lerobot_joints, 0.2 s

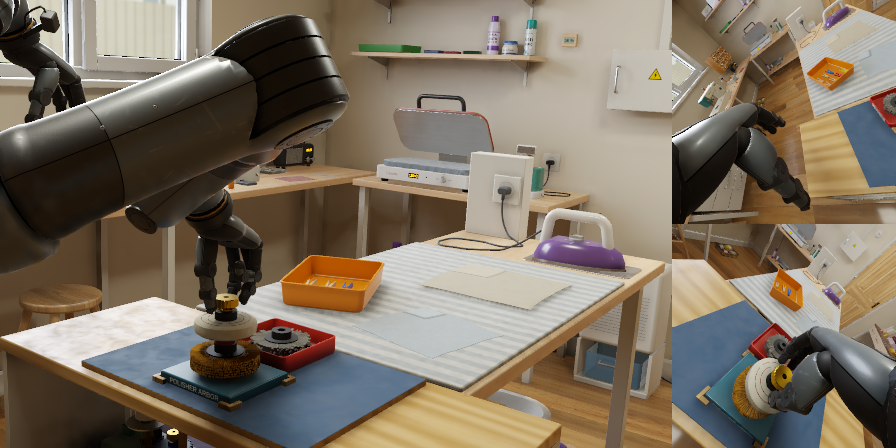R joints 116 82 -121 126 63 -55 87, 580 -226 977, -2 -1 -100, 98 -19 -1, 44, tips 16 16 123, 26 77 124, 6 77 125, -13 40 66. L joints 90 51 -50 99 69 -98 62, 616 74 1193, 0 0 -100, -100 0 0, 96, tips 17 13 122, 29 -106 123, 6 -107 125, -18 -107 121. Torso joints 591. Camera -351 -669 1291, 94 29 -19, 30 -95 4
{"right_j1.pos": 115.7, "right_j2.pos": 82.4, "right_j3.pos": -121.4, "right_j4.pos": 126.1, "right_j5.pos": 62.8, "right_j6.pos": -54.7, "right_j7.pos": 86.7, "right_grip.pos": 46, "right_thumb_x.pos": 16.5, "right_thumb_y.pos": 16.2, "right_thumb_z.pos": 123.5, "right_index_x.pos": 26.3, "right_index_y.pos": 76.9, "right_index_z.pos": 124.4, "right_middle_x.pos": 5.6, "right_middle_y.pos": 77.4, "right_middle_z.pos": 124.5, "right_ring_x.pos": -13.1, "right_ring_y.pos": 40.1, "right_ring_z.pos": 66.2, "left_j1.pos": 89.7, "left_j2.pos": 51.1, "left_j3.pos": -49.8, "left_j4.pos": 99.4, "left_j5.pos": 69.2, "left_j6.pos": -98.1, "left_j7.pos": 61.8, "left_grip.pos": 100, "left_thumb_x.pos": 16.9, "left_thumb_y.pos": 12.7, "left_thumb_z.pos": 122.0, "left_index_x.pos": 29.1, "left_index_y.pos": -106.0, "left_index_z.pos": 123.5, "left_middle_x.pos": 5.6, "left_middle_y.pos": -106.9, "left_middle_z.pos": 124.6, "left_ring_x.pos": -18.0, "left_ring_y.pos": -107.0, "left_ring_z.pos": 121.0, "t1.pos": 591.1}

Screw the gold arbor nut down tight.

{"right_j1.pos": 116.4, "right_j2.pos": 86.9, "right_j3.pos": -123.1, "right_j4.pos": 124.1, "right_j5.pos": 71.7, "right_j6.pos": -39.1, "right_j7.pos": 56.4, "right_grip.pos": 46, "right_thumb_x.pos": 16.6, "right_thumb_y.pos": 15.7, "right_thumb_z.pos": 123.5, "right_index_x.pos": 26.6, "right_index_y.pos": 76.0, "right_index_z.pos": 124.4, "right_middle_x.pos": 5.6, "right_middle_y.pos": 77.3, "right_middle_z.pos": 124.5, "right_ring_x.pos": -13.2, "right_ring_y.pos": 40.1, "right_ring_z.pos": 66.3, "left_j1.pos": 89.7, "left_j2.pos": 51.2, "left_j3.pos": -49.8, "left_j4.pos": 99.3, "left_j5.pos": 69.2, "left_j6.pos": -98.1, "left_j7.pos": 61.8, "left_grip.pos": 100, "left_thumb_x.pos": 16.9, "left_thumb_y.pos": 12.7, "left_thumb_z.pos": 122.0, "left_index_x.pos": 29.1, "left_index_y.pos": -106.0, "left_index_z.pos": 123.5, "left_middle_x.pos": 5.6, "left_middle_y.pos": -106.9, "left_middle_z.pos": 124.6, "left_ring_x.pos": -18.0, "left_ring_y.pos": -107.0, "left_ring_z.pos": 121.0, "t1.pos": 590.8}
